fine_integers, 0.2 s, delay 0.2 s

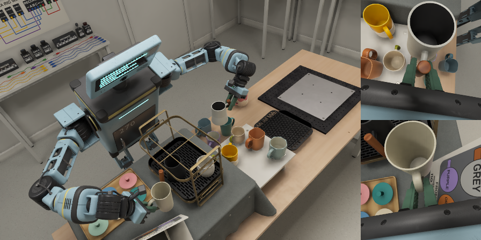R 563 -229 352, -2 55 -83, 100 1 -1, 12. L 385 387 303, -7 -56 -82, -99 12 0, 18. Base. Camera 1084 -351 1237, -61 38 -69, 65 74 -16
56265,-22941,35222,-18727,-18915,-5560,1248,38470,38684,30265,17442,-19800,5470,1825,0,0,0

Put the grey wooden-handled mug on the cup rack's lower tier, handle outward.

56258,-22956,35242,-18716,-18902,-5579,25,44146,28547,33789,18402,-18959,5877,48,-7,18,2
